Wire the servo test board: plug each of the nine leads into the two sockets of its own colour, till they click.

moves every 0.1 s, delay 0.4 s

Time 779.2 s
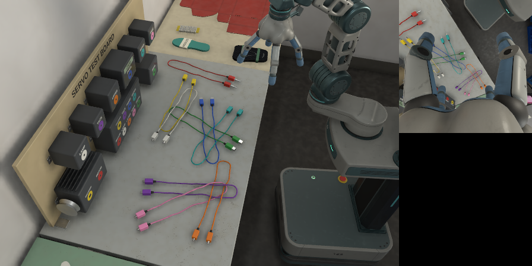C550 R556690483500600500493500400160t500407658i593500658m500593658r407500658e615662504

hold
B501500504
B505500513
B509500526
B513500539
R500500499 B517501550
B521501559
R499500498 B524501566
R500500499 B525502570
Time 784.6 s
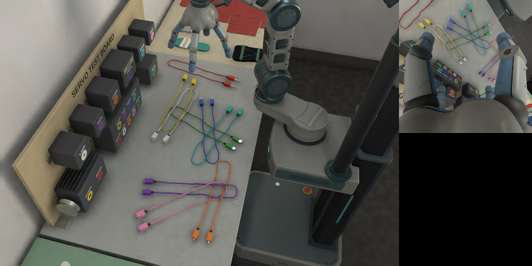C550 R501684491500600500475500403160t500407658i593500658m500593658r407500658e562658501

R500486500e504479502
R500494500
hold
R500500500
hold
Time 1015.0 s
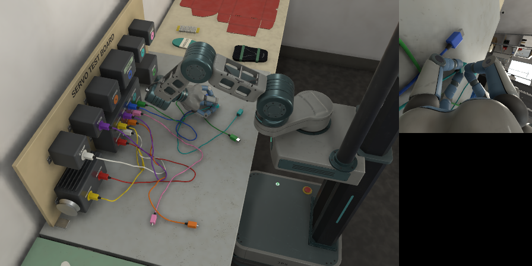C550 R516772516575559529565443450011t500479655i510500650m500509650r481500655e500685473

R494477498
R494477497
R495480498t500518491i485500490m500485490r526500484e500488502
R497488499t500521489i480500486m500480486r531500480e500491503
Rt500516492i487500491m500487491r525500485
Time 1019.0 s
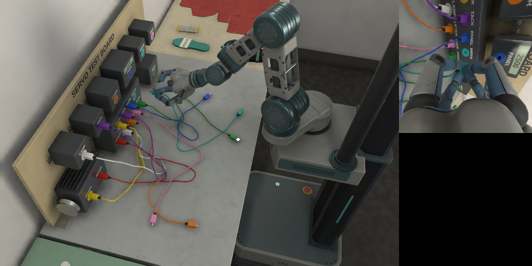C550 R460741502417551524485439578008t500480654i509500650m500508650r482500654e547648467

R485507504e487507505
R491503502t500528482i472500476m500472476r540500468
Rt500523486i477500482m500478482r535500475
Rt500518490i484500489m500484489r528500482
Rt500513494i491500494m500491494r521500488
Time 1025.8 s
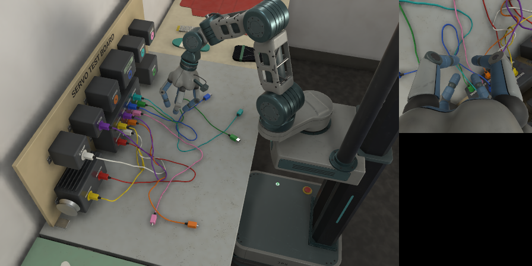C550 R482749491476594478403477505044t500468657i531500657m500531657r469500657e545647472

R524503493496469501500
R524504494493470500500
R523506495490471500500
R521507496487471499500
R520509497485472497500
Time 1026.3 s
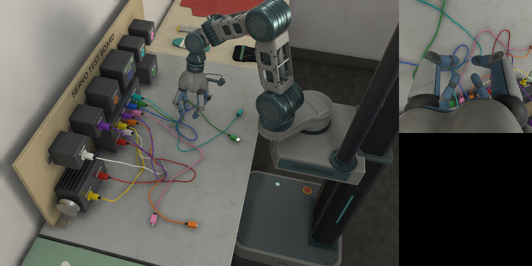C550 R495750485492595471416478451044t500468657i531500657m500531657r469500657e546647471

R518510498483474495500
R516511498483475493500
R515511499483476491500
R514511498484477490500
R513511498485478489500
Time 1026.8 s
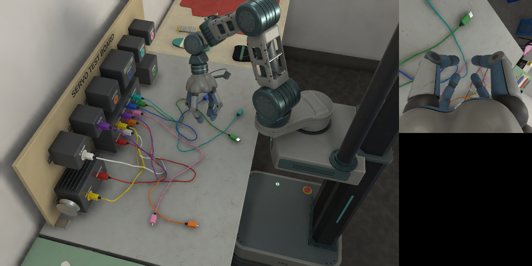C550 R507754482515586452451464421044t500468657i531500657m500531657r469500657e541649481

R511510497488480490500
R509509497491484491500e477525503
R507506498494488493500
R505504498496492495500
R502502499498496497500
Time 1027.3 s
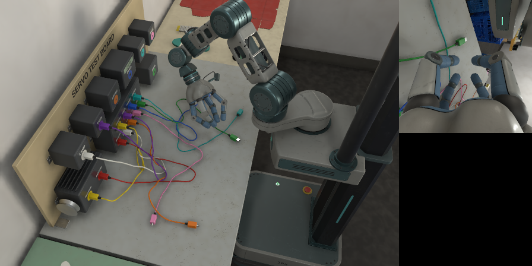C550 R516759481554562443480444420044t500468657i531500657m500531657r469500657e521665497

hold
hold
hold
R510504498500499500500
R520509496
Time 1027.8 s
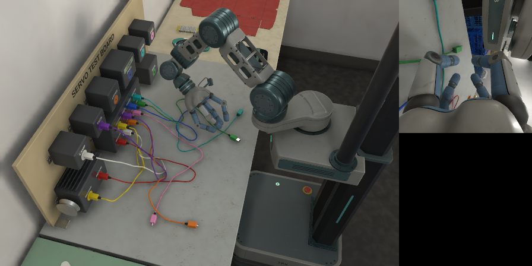C550 R519761480566553447486440422044t500468657i531500657m500531657r469500657e515671498

R526511495501499500500
R526513496
R520513497
R512511497
R507511498
R505511498500499500500
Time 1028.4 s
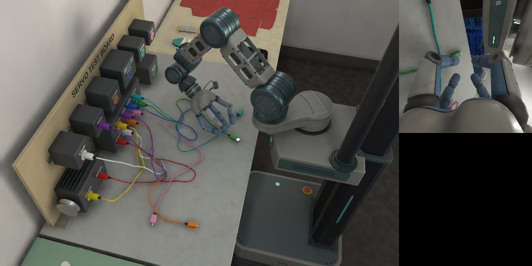C550 R526764478567553447486440421044t500468657i531500657m500531657r469500657e516669495

R502507499
R500503500t500504500i496500500m500495500r504500500
R499503501
R498504501t500504500i496500500r504500500
Rt500506498i490500496m500489496r509500497
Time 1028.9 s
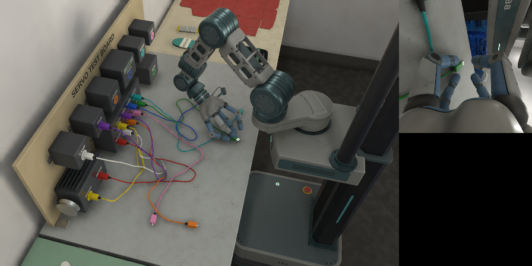C550 R533771477567553448486440421044t500468657i531500657m500531657r469500657e515670496

Rt500518491i470500484m500470484r528500485
Rt500527484i459500473m500459472r539500473
R500500500t500519490i475500485m500475484r528500483
Rt500515493i488500494m500488493r523500487
R500499500t500512495i493500497m500493497r518500491
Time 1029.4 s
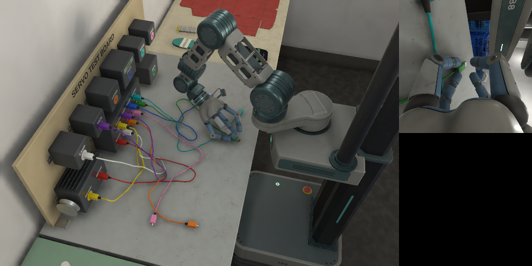C550 R532772477567553448487440421031t500475656i526500657m500525657r475500656e514672496

R500494500i491500496m500492496r519500490
R499487501t500514494i490500494m500490494
R497480502i490500494r520500489
R496476504
R495477504
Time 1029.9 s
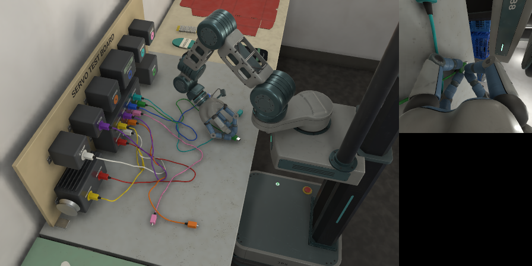C550 R532772477567553448487440421012t500479655i510500650m500509650r481500654e514672496

R495480504t500517491i485500490m500485490r525500485
R497488502t500521488i480500486m500480486r530500480
R499496501500500500500t500516492i487500492m500487492r524500487
Rt500513493i491500494m500491494r520500489
hold
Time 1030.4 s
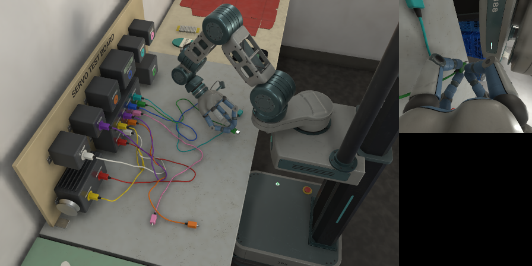C550 R531762479567554449487440421012t500479655i510500651m500509650r481500654e518665494

R500499501t500513494
R498490504501504501500
R496479507503509503500
R493468512505515505500
R491462516507519506500t500516492i488500492m500488492r523500487
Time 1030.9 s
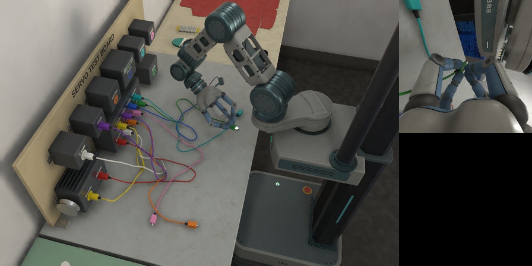C550 R530759479567554449487440421011t500479655i510500650m500509650r481500655e520663493

R489463520510523507500t500519490i483500488m500483488r528500482
R488468522512526508500t500523487i478500484m500478484r532500478
R486477522513528507500t500526484i474500480m500475479r536500473
R485485521514529506500t500529481i471500475m500471475r540500468
R484490521515528505500t500532478i468500470m500468470r543500462
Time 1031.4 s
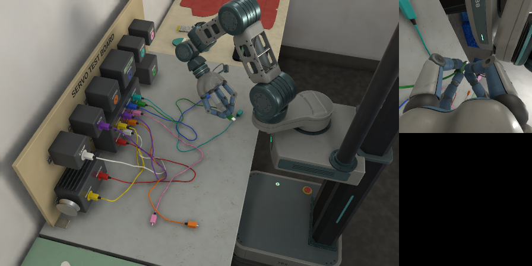C550 R526747484552562441475445420011t500479655i510500650m500509650r481500655e532656493

R483491521515528503500
R482492522514529501500t500531479i468500471
R481493524513530500500m500469471r542500463
R480495525510530498500
R479496526508531498500
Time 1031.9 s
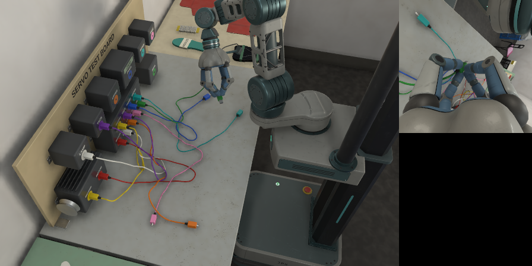C550 R518736495514582444443461428009t500479655i509500650m500508650r482500654e547647490

R478498528505531498500
R479498529503532499500
R479500530500532500500
R480502530498532501500
R481505531496532504500
